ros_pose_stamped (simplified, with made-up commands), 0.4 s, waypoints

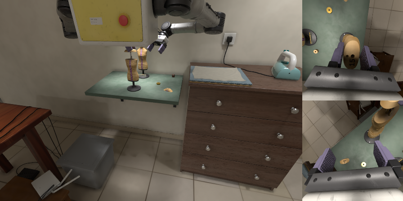R 392 -61 1112, -63 38 -68, 52 86 0, 94. L 350 94 1126, -8 -42 -90, -100 8 5, 41. Base. Camera -642 -305 1340, 83 23 -51, 25 -97 -3
right_pose: {position: {x: 0.3918, y: -0.0609, z: 1.1116}, orientation: {x: -0.245, y: -0.882, z: -0.109, w: 0.386}}
right_gripper: {position: 0.0940}
left_pose: {position: {x: 0.3496, y: 0.0942, z: 1.1256}, orientation: {x: 0.664, y: -0.714, z: 0.130, w: 0.179}}
left_gripper: {position: 0.0412}
base: {forward: 0.0000, left: 0.0000, turn_left: 0.000}

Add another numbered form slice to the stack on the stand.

right_pose: {position: {x: 0.3923, y: -0.0610, z: 1.1125}, orientation: {x: -0.245, y: -0.882, z: -0.109, w: 0.386}}
left_pose: {position: {x: 0.3496, y: 0.0942, z: 1.1196}, orientation: {x: 0.664, y: -0.714, z: 0.131, w: 0.180}}
left_gripper: {position: 0.0399}
base: {forward: 0.0000, left: -0.0005, turn_left: 0.000}
